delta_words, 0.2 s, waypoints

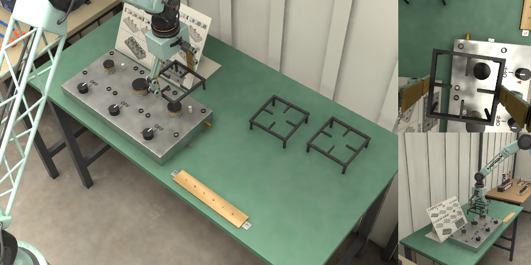R -166 1281 1270, 2 100 1, -70 2 -71, 150. Camera 1435, -5 78 63, 100 6 0

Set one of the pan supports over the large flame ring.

R left 48 up 14 away 18 tipnear 1 ccw 1 tipleft 1 close 9
